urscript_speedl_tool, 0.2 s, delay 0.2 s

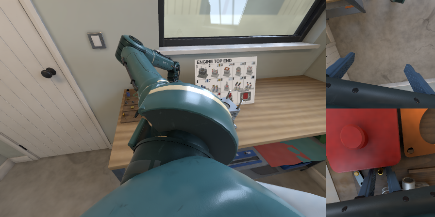R 65 423 606, 4 99 -10, -97 1 -26, 24. L -459 230 -36, 0 100 0, -22 0 -98, 110. Base. Head -77 40. Camera 454, 0 64 77, 100 0 0

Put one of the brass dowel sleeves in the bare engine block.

speedl(in_tool([0.000, 0.000, 0.000, 0.00, 0.00, 0.00]), a=5) # right
rq_move(251) # right
speedl(in_tool([0.000, 0.000, 0.000, 0.00, 0.00, 0.00]), a=5) # left
rq_move(0) # left
set_base([0.000, 0.000, 0.00])
set_head([0.00, 0.00])
